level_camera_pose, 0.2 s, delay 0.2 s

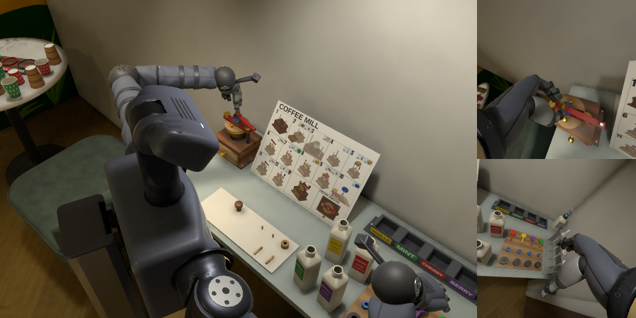R 337 799 385, 0 100 0, 91 0 41, 96, tips 15 -12 123, 21 106 124, 4 106 125, -13 107 122, -28 104 102. L -15 906 1219, 13 99 0, 0 0 -100, 22, tips 15 -28 124, 24 -66 126, 7 -66 125, -10 -40 65, -22 -40 57. Base. Camera 1939, -1 70 72, 100 1 0
R584700346500600500591500541096t500500500i500500500m500500500r500500500l500500500 L496726555513599500500500400022t500500500i500500500m500500500r500500500l500500500 B500500500

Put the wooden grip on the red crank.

L496723555513599500500500400023r500500501l501501502
